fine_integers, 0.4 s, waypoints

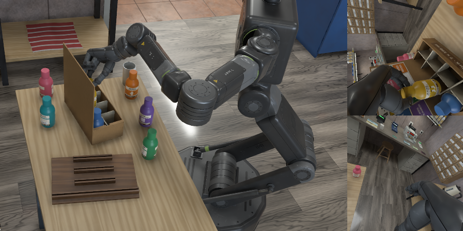R 517 -31 382, 0 0 -100, 100 0 0, 96, tips 15 -12 123, 21 106 124, 4 106 125, -13 107 122, -28 104 102. L 526 322 177, 34 62 -70, -76 63 19, 21, tips 15 -28 124, 23 -64 125, 6 -64 125, -10 -43 56, -22 -42 51. Base. Camera 238 1414 1117, 1 -73 -68, -98 -14 14
51719,-3108,38187,22211,22192,-67,9600,1494,-1202,12307,2112,10563,12424,394,10632,12533,-1255,10667,12163,-2815,10435,10223,52586,32223,17690,-9552,22492,6329,2119,1524,-2775,12436,2325,-6413,12504,580,-6375,12514,-986,-4287,5570,-2208,-4184,5093,0,0,0

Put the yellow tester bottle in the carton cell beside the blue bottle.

51721,-3104,38187,22212,22192,-68,9600,1492,-1200,12307,2112,10562,12425,393,10631,12533,-1256,10666,12164,-2816,10434,10224,52720,32173,16587,-9696,22495,5932,651,1464,-4289,12032,2237,-5784,12333,556,-5546,12189,-994,-4305,5537,-2151,-4117,5122,7,18,-3
